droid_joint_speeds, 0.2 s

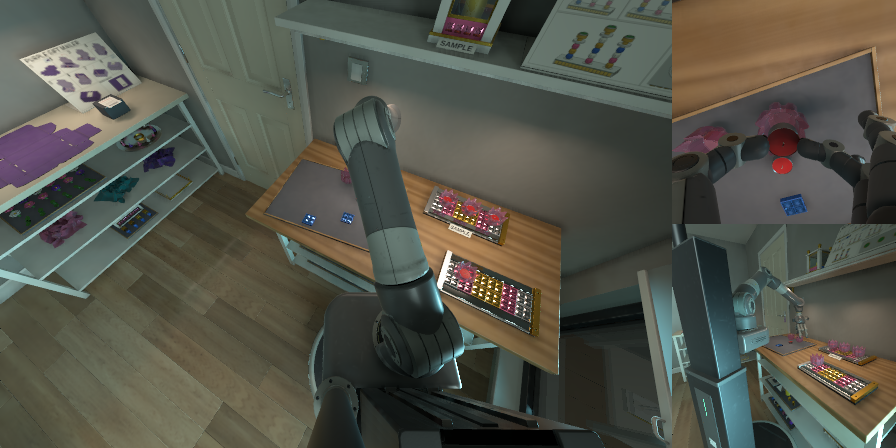R joints -22 56 -37 79 18 67 93, 713 -9 87, 0 0 -100, -69 -72 0, 29, tips 0 -28 158, 30 95 176, 0 24 160, -30 95 176. Torso joints 770. Camera 8 157 824, 53 0 -85, 1 -100 0

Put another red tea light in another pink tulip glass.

[0.03, 0.10, 0.04, -0.03, 0.08, -0.09, 0.01, 0.90, 0.000, 0.000, 0.000, 0.000, 0.000, 0.000, 0.000, 0.000, 0.000, 0.000, 0.000, 0.000, 0.000]
